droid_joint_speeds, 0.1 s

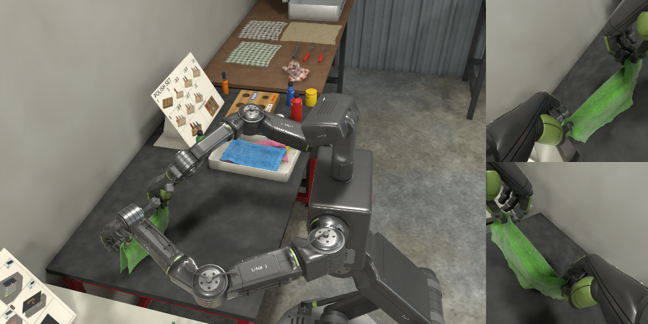R joints 104 11 -100 74 -110 71 -110, 612 4 125, 1 0 -100, 100 -2 1, 2, tips 16 44 122, 21 61 125, 4 61 125, -13 57 122, -28 58 109. L joints 86 34 -69 65 77 -68 3, 662 195 127, 1 0 -100, -89 46 -1, 0, tips 17 -46 121, 21 -61 125, 4 -58 125, -12 -55 122, -28 -57 109. Torso joints 340. Base. Camera 14 1061 1206, 21 -76 -61, -97 -23 -6

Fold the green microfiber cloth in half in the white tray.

[0.09, -0.02, -0.04, 0.46, -0.08, 0.30, 0.67, 1.00, 0.000, 0.000, 0.000, 0.000, 0.000, 0.000, -0.003, -0.014, -0.002, 0.000, 0.000, 0.000, 0.000, 0.000, 0.000, -0.14, 0.17, 0.16, 0.23, 0.13, -0.07, -0.32, 1.00, 0.000, 0.000, 0.000, 0.000, 0.000, 0.000, 0.000, 0.000, 0.000, 0.000, 0.000, 0.000, 0.000, 0.000, 0.000, 0.022, 0.000, 0.000, 0.00]
